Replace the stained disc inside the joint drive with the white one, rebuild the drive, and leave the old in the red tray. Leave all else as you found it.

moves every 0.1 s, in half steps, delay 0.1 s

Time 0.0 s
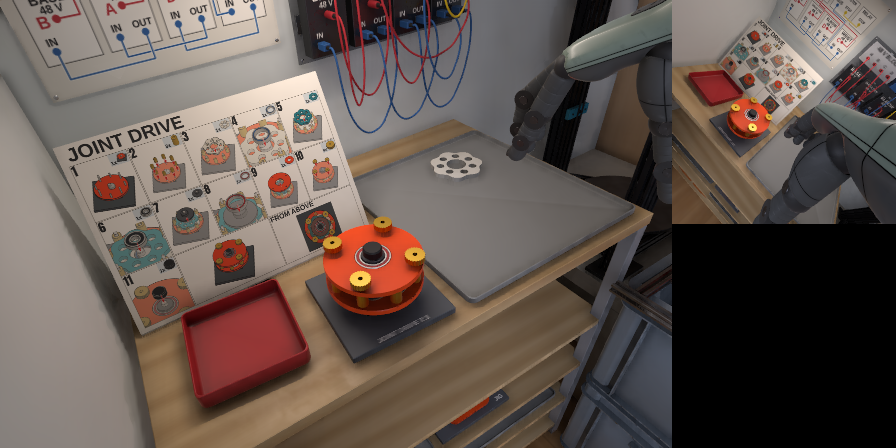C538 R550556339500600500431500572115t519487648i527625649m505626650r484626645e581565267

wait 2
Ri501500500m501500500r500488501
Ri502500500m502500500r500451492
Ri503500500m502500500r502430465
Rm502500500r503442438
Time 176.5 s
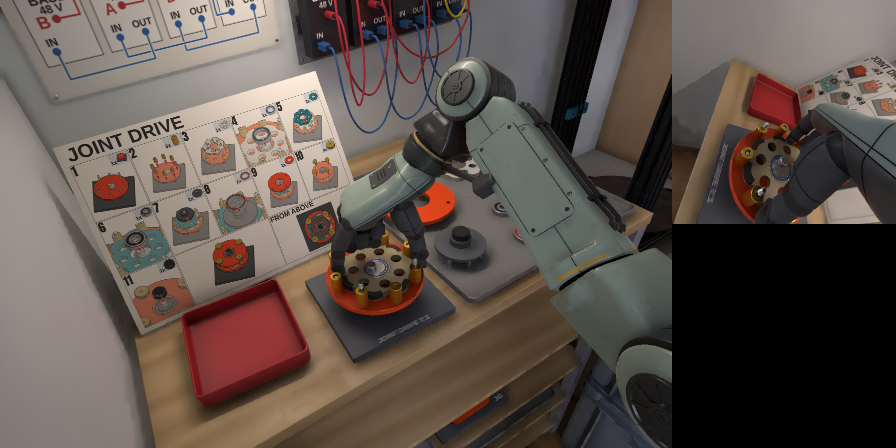C538 R498605361498600500400498494068t519495649i519612650m508552585r487548575e555574290

Rm500500496r500501497
Rm500500496r500501497
Rm500500496r500501497
R500498500
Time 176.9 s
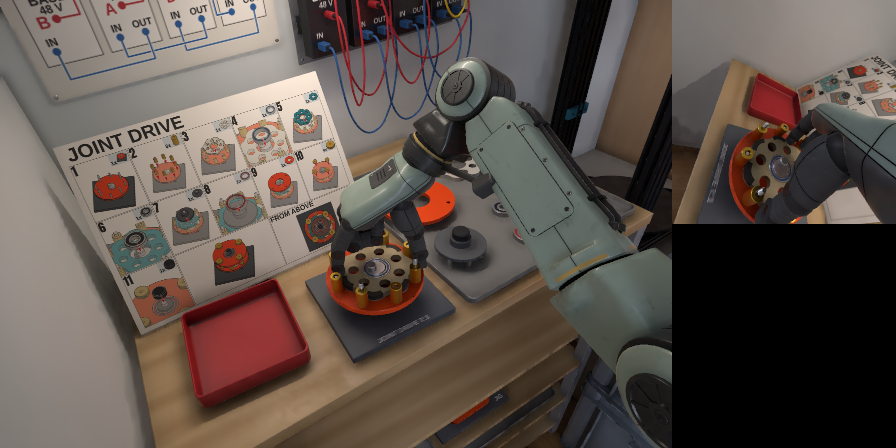C538 R498605361498600500400498494068t519495649i519612650m508552580r487549571e555574290

R500496500m500501497r500501497
R500492500
R500490500
R500488500t501513502m500501499r500501499
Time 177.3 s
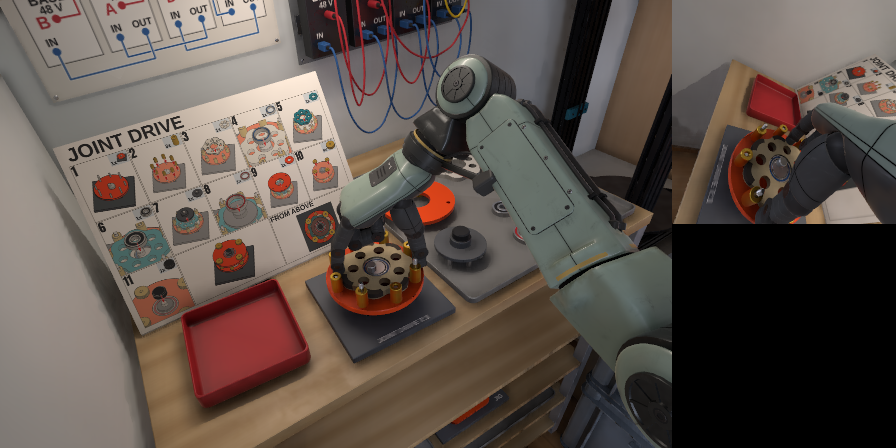C538 R498604361498600500400498494069t519495649i520612650m508553576r487551568e555574290

R500486500
R500486500
R500484500
R500478500
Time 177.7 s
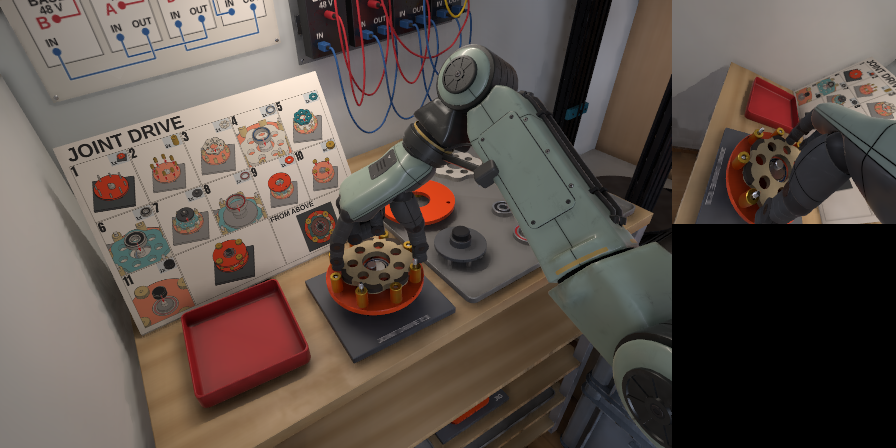C538 R498601361498600500400498494069t519495649i520612650m508554575r487551567e555573291

R500474500
R499468502
R494464500
R470470490500506500500
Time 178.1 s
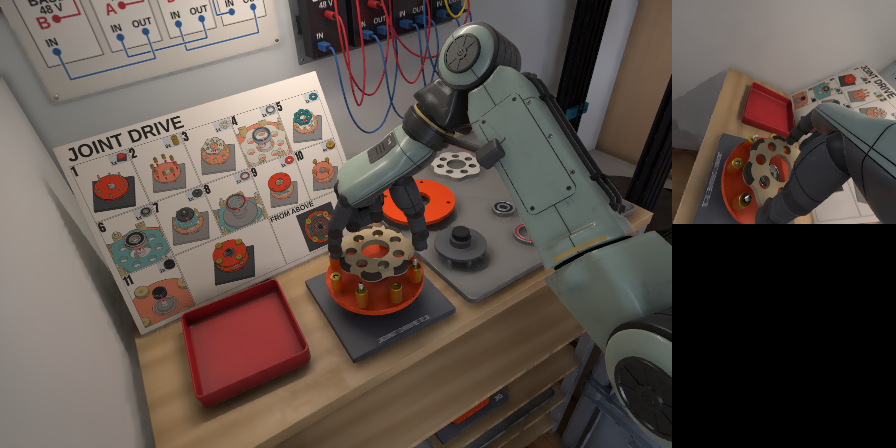C538 R498595361498600500400498494069t520495649i520612650m508554575r487551567e554573293

R442480478500512500500
R420488469500516500500
R408496465500518500500
R402500465500518500500
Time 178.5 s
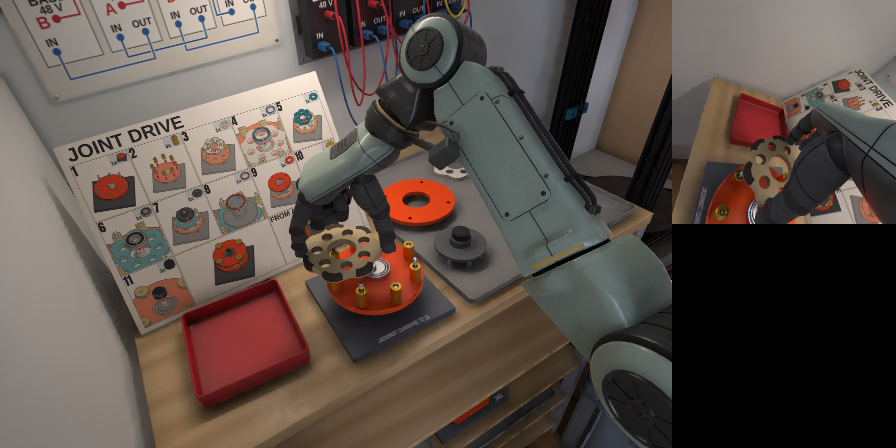C538 R484591356498600500400498504069t520495649i520612650m508554575r487551567e551573292

R402502465500518500500
R404510466499520502500
R410522468501520503500
R421546471501520503500
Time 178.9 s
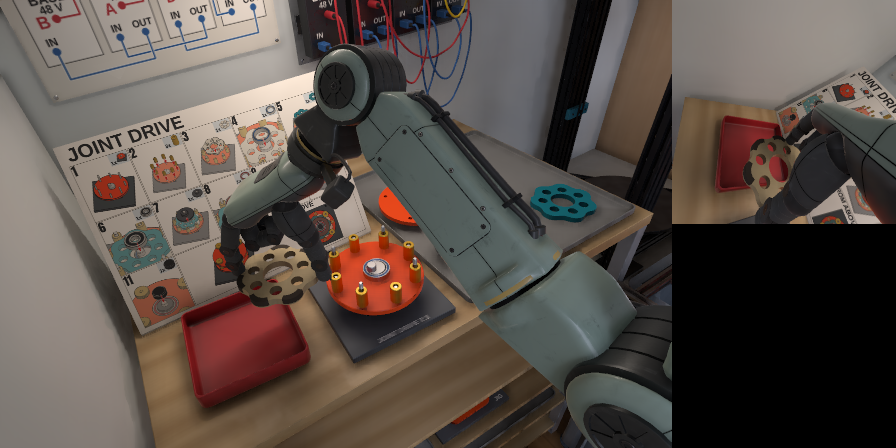C538 R463592348499600500402499518069t520495649i520612650m508554575r487551567e545572289

R436566477501520503500
R457564484501516503500
R474550489501510503500
R487528494
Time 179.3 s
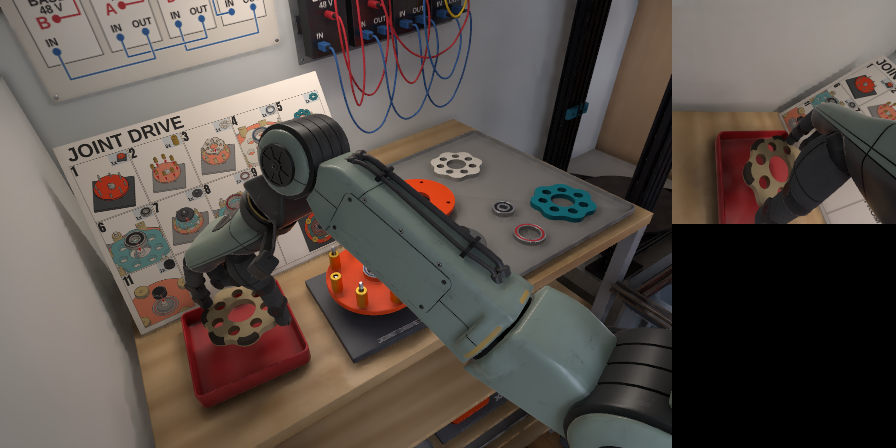C538 R450605343499600500405499531069t520495649i520612650m508554575r487551567e542573284

hold
hold
hold
hold
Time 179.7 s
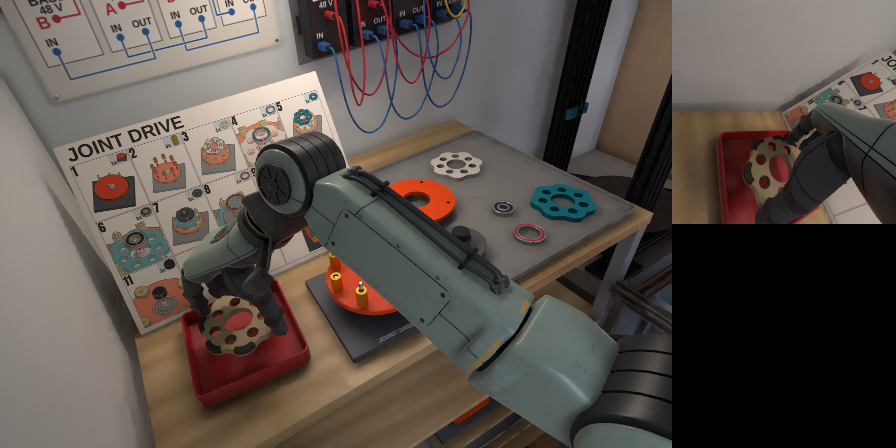C538 R449607343498600500405498532069t520495649i520612650m508554575r487551567e543573283

R499520497
R497540495
R497546495
R499540497
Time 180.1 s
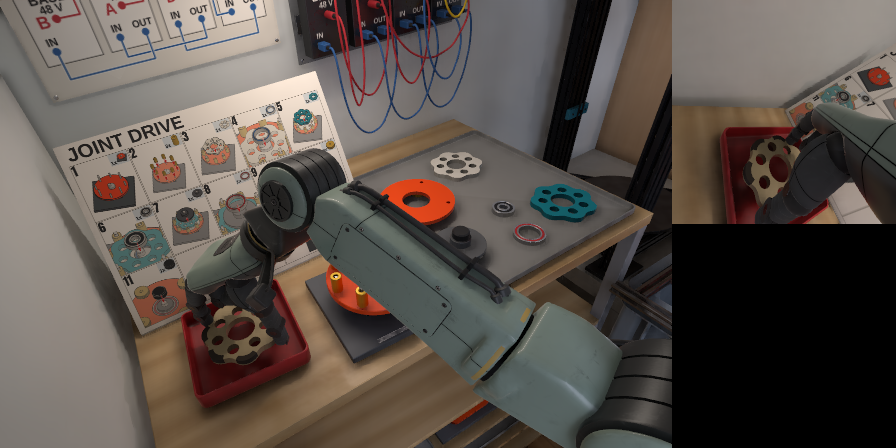C538 R449613342498600500405498532069t520495649i520612650m508554575r487551567e544574282

R500530500
R502518501t500510501i500491501
R502508501502502501500t500503501i500497501
Rt500499500i500501500
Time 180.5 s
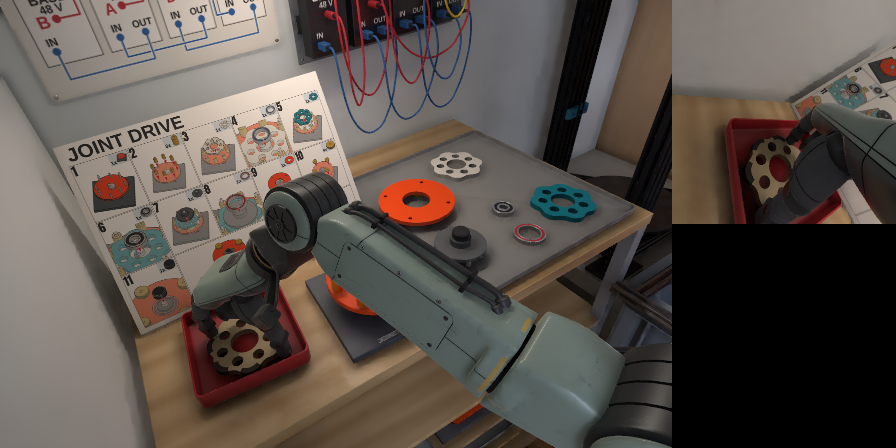C538 R449618342498600500405498532069t520495649i519613650m508554575r487551567e544574282

R501502498500500500500
R500502500t500499500
Rt500499500i500501500
Rt500497499i500503500
